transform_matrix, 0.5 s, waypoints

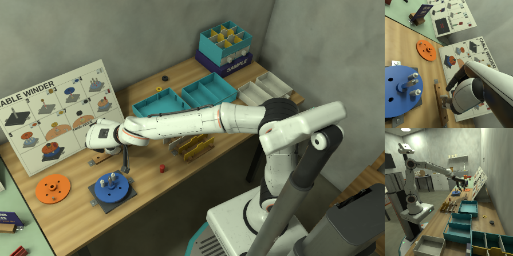R 500 446 871, 31 -18 -93, 60 80 5, 8, tips 21 46 176, 22 88 178, 9 62 105, -14 57 94, -31 56 84. Base. Camera -264 582 1913, 54 -35 -77, -47 -88 7
matrix: -0.735 0.603 0.310 0.500 0.578 0.796 -0.177 0.446 -0.353 0.049 -0.934 0.871; gripper: 0.008; thumb: 0.021 0.046 0.176; index: 0.022 0.088 0.178; middle: 0.009 0.062 0.105; ring: -0.014 0.057 0.094; little: -0.031 0.056 0.084
base: 0.000 0.000 0.000

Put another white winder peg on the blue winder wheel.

matrix: -0.727 0.614 0.308 0.547 0.589 0.788 -0.181 0.438 -0.354 0.050 -0.934 0.854; thumb: 0.020 0.046 0.176; index: 0.022 0.087 0.178; little: -0.030 0.056 0.085
